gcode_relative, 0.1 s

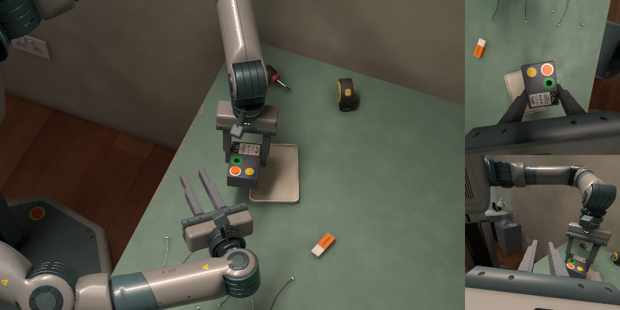R 533 200 229, -78 58 -22, 61 79 -8, 27. L 554 373 93, 3 -7 -100, -91 -41 0, 70. Camera 1029 -448 1573, -29 46 -84, 85 53 0

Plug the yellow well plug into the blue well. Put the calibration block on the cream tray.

T2 G91 G1 X7.4 Y12.0 Z-8.3 A0.7 B0.0 C1.1 S59.5
